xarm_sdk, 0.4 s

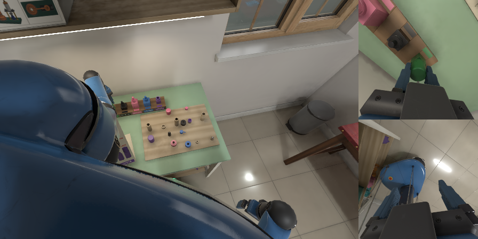R 230 -235 131, 0 0 -100, -8 -100 0, 94. L 368 714 103, 0 -1 -100, -99 14 0, 35. Base. Head 30 59. Camera 88 34 891, 44 26 -86, 50 -87 0
right.set_servo_cartesian([229.7, -235.4, 131.4, 179.8, 0.1, -4.9])
right.set_gripper_position(850)
left.set_servo_cartesian([367.9, 714.3, 103.3, 179.9, -0.3, -97.8])
left.set_gripper_position(318)
base.move(0.0, 0.0, 0.0)
head.move(30.1, 59.4)

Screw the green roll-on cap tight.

right.set_servo_cartesian([229.7, -235.3, 131.4, 179.8, 0.1, -4.9])
left.set_servo_cartesian([367.6, 713.0, 102.9, 180.0, -0.3, -107.6])
left.set_gripper_position(453)
